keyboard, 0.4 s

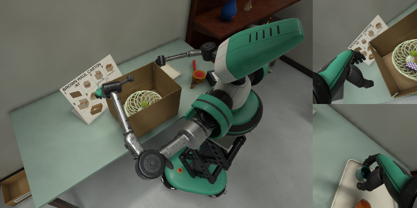R -25 1065 1121, -1 100 0, -50 0 87, 63, tips 15 8 125, 24 86 126, 6 86 125, -10 40 66, -21 39 60. L -232 745 582, -1 100 0, 65 1 -76, 75, tips 15 -1 125, 21 -92 125, 4 -91 126, -13 -93 121, -27 -94 107. Base. Camera 1104, 0 80 60, 100 -1 0

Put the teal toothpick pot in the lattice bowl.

R> f4 x15 thumb 0 5 0 index 0 -7 0 middle 0 -7 0
